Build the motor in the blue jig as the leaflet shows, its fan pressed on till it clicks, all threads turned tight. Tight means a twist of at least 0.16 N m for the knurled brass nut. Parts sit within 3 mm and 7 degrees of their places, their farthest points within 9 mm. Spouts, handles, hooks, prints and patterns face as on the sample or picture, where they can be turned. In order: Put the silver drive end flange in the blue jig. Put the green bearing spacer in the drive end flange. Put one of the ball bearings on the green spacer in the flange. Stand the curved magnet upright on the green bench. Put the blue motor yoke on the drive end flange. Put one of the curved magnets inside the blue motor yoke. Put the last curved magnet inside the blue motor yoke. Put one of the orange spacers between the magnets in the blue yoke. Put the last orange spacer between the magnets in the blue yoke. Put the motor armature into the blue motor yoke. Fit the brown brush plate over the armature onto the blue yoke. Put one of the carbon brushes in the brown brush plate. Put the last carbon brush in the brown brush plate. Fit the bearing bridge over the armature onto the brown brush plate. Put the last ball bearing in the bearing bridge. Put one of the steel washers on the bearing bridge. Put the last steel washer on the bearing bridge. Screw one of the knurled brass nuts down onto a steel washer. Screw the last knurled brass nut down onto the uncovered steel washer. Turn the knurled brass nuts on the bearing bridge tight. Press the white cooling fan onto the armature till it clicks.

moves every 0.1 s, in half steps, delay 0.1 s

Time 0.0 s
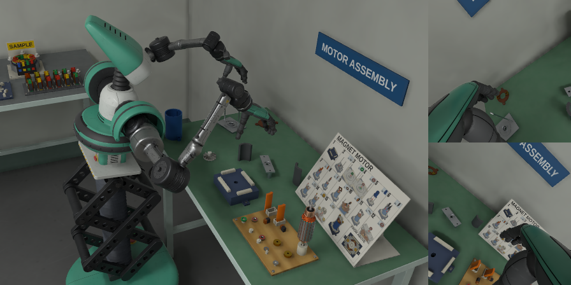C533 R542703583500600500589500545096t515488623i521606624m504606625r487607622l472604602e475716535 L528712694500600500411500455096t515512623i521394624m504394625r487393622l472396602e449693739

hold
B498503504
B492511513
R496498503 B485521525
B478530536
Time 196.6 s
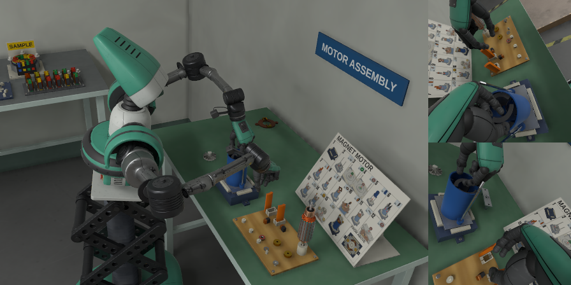C533 R552748567500600499550501587024t515527624i523567626m506567626r490540566l479539559e475703493 L530746615481594527437467570006t515468625i516439625m506456575r490460566l478461560e488694696

hold
hold
L500500500495494497500
L502502500492490491500
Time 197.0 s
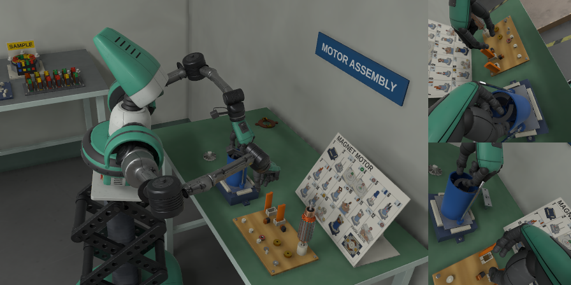C533 R552748567500600499550500587024t515527624i523567626m506567626r490540566l479539559e475703492 L530746614481595526436468570006t515468625i516439625m506456575r490460566l478461560e488694696

L500506502492492491500
L498506502492494491500
L500506500493494493500
L500504498495494495500t500501500
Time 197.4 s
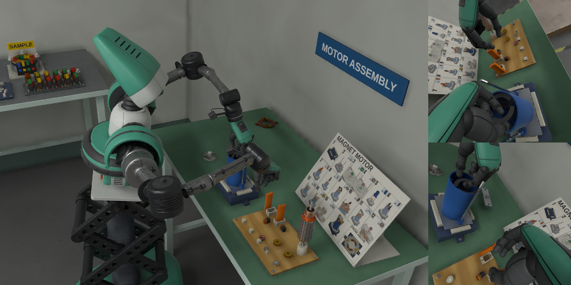C533 R552748567500600499550500587024t515527624i523567626m506567626r490540566l479539559e475703492 L530747614486597519430476568005t515467625i516439625m506456575r490460566l478461560e486695699

L502500498497492496500e496494503
L502498498497492496500
L502500498497494496500
L502502498498496498500
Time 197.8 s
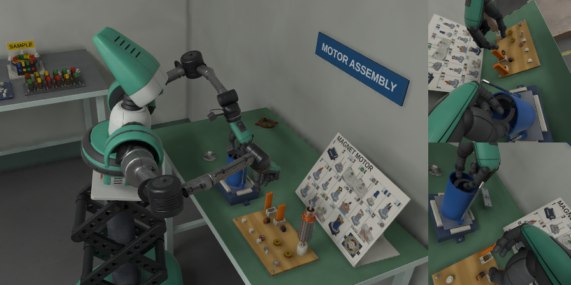C533 R552748567500600499550500587024t515527624i523567626m506567626r490540566l479539559e475702493 L530748614487598516426480564007t515469625i516439625m506456575r490460566l478461560e485694700

hold
Lt500499499
Lt500498499
hold
Lt500497500
L500500500500500498500
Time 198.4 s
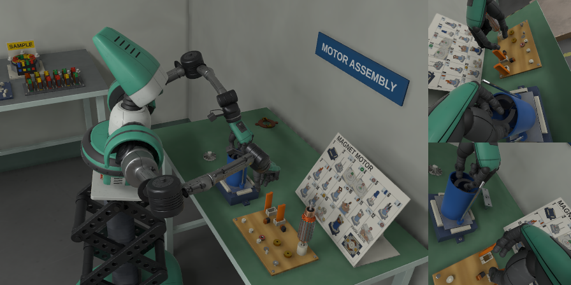C533 R552748567500600499550500587024t515527624i523567626m506567626r490540566l479539559e475702493 L531748614488598515425481564008t515470624i516439625m506456575r490460566l478461560e485694701

Lt501497500
L500500498497500496500
L502500498495500495500t501497499
L502500498t501496499
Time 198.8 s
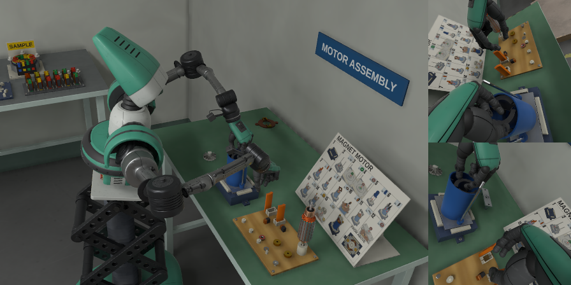C533 R552748567500600499550500587024t515527624i523567626m506567626r490540566l479539559e475702493 L531748613490599514425483564007t515470625i516439625m506456575r490460566l478461560e485694701

L501500496497500496500
L501500496497500496500
L502500498497500496500t500496499
hold
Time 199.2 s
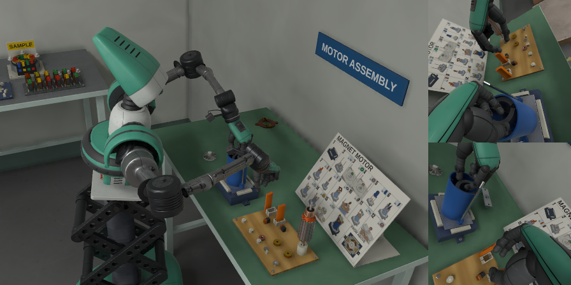C533 R552748567500600499550500587024t515527624i523567626m506567626r490540566l479539559e475702493 L531748613492599511425486564006t516468624i516439625m506456575r490460566l478461560e485695702

hold
L500500502504506501500t500498500i500501501
L500500502509512502500t500493499i500505499m500501499r500500499l501500499
L501500504511518502500t500493498i501506498m500501497r500500498l501500498
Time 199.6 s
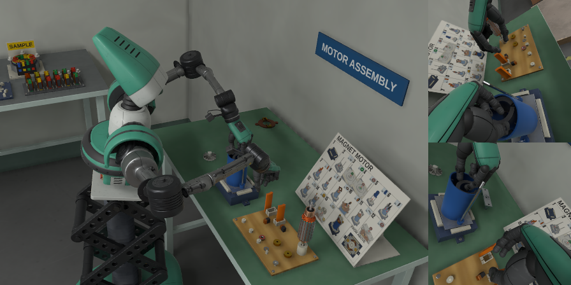C533 R552748567500600499550500587024t515527624i523567626m506567626r490540566l479539559e475702493 L531748613492599513427485566005t516467624i516439626m506456575r490460566l478461560e485695702

L501500506511522502500t499500500i500499500m500501500r500499500l501500500
L503502506509524502500i499497501m500500501r500500501l500500501
L505502503507524503500t498503501
L503504504505520503500t499502501
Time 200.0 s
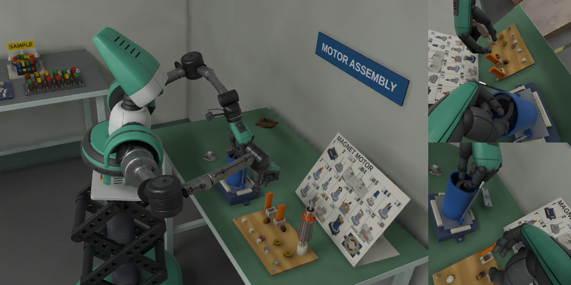C533 R552748567500600499550500587024t515527624i523567626m506567626r490540566l479539559e475702493 L531748614494597521438479576003t515466624i516440625m506457574r490460566l479461560e486695701

L501506504502514502500t499501500
L500508502502508502500
L500508502t500499499
L500506500t501499500
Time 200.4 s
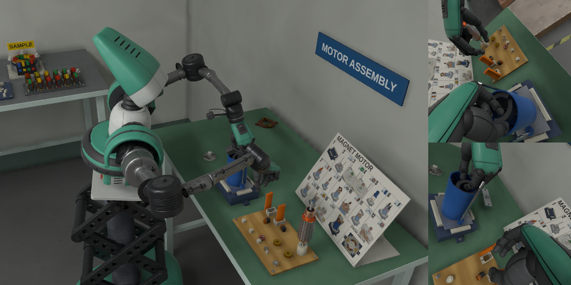C533 R552748567500600499550500587024t515527624i523567626m506567626r490540566l479539559e475702493 L532749615494597524446477581004t514467624i516440625m506457575r490460566l479461560e487697700

L500504500
L500504500
hold
hold
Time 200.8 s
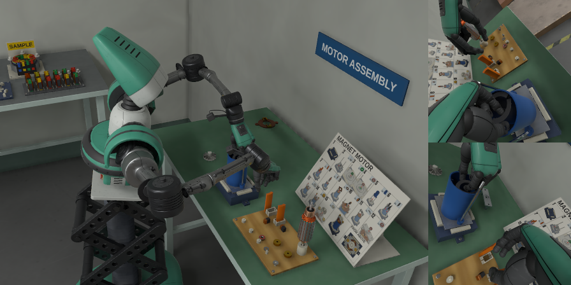C533 R552748567500600499550500587024t515527624i523567626m506567626r490540566l479539559e475702493 L532750615494597524446477581004t515467625i516440625m506457575r490460566l479461560e487698700

hold
L498498500t500494500i501504500
L498498502498500498500
L496498503495500497500t500500499i501504500
L496498503495502497500t500493498i500505499
Lt501482493i502516493m500500497r500500498l500500498
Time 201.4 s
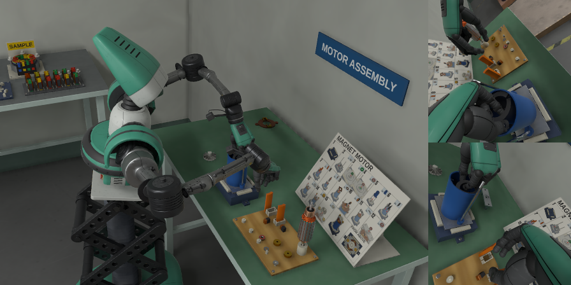C533 R552748567500600499550500587024t515527624i523567626m506567626r490540566l479539559e475702493 L532750615495597522446479581000t515465625i516442626m506457575r490460566l479461560e486698701

Lt503471488i505526487r500500497
Lt504470486i506529485m500500497r500500497l501500497
Lm500500497r500500497
Lm500500497r500500497l501499497
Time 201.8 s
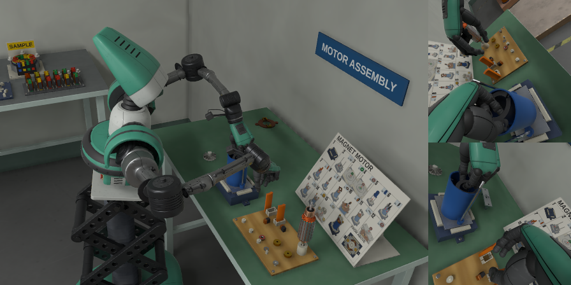C533 R552748567500600499550500587024t515527624i523567626m506567626r490540566l479539559e475702493 L531750615496598522446480582000t515462624i516444625m506456572r490460564l479461558e486698702

L500496500m500500497r500500497
Lm500500497r500500497l500500498
L500492500t503471486m500500497r500500497l500500498e498488498
L498490500e496488501
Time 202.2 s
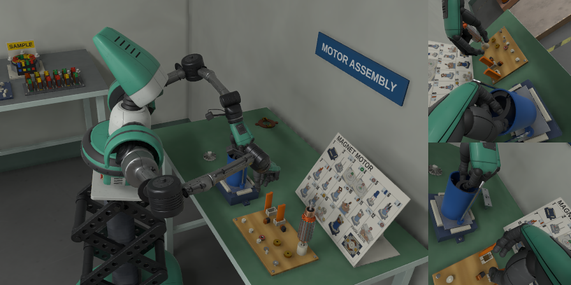C533 R552748567500600499550500587024t515527624i523567626m506567626r490540566l479539559e475702493 L532750615496598522446480582000t515462624i516443625m506456568r491460560l479460554e486698702

L498488498i506529485m500500497r500499498l500499498
L498486498
L500482498
L498482498500504500500m500499498r499499499l500499499
